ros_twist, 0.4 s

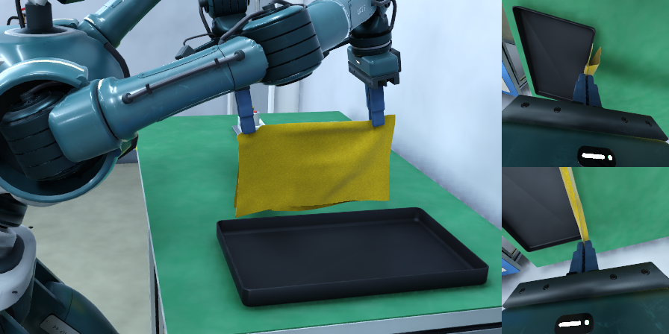R 576 -19 200, 20 7 -98, -1 100 7, 2. L 348 -20 194, 17 -13 -98, 1 99 -13, 2. Base. Camera 129 -1035 487, 21 92 -33, 98 -21 2

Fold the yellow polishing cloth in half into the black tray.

right_twist: {linear: {x: 0.000, y: 0.000, z: 0.000}, angular: {x: 0.00, y: 0.00, z: 0.00}}
right_gripper: {position: 0.004}
left_twist: {linear: {x: 0.000, y: 0.000, z: 0.000}, angular: {x: 0.00, y: 0.00, z: 0.00}}
left_gripper: {position: 0.003}
cmd_vel: {linear: {x: 0.000, y: 0.000}, angular: {z: 0.000}}
